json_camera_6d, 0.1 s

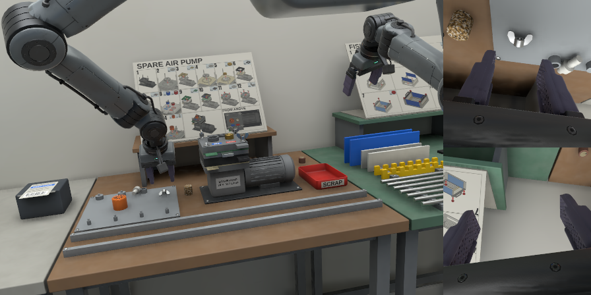R 439 -197 1166, 4 62 78, -89 38 -25, 94. L -179 89 1107, 1 71 70, -99 11 -9, 49. Base. Camera 1268, -9 -97 -24
{"right": {"position": [0.439, -0.197, 1.166], "rotation": [0.455, 0.686, -0.568, -0.889, 0.381, -0.252], "gripper": 0.094}, "left": {"position": [-0.179, 0.089, 1.107], "rotation": [0.139, 0.693, -0.708, -0.990, 0.107, -0.090], "gripper": 0.049}, "base": [0.000, 0.000, 0.000]}

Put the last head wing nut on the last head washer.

{"right": {"position": [0.439, -0.197, 1.166], "rotation": [0.455, 0.686, -0.568, -0.889, 0.381, -0.252], "gripper": 0.094}, "left": {"position": [-0.178, 0.104, 1.116], "rotation": [0.137, 0.693, -0.708, -0.991, 0.106, -0.088], "gripper": 0.049}, "base": [0.000, 0.000, 0.000]}
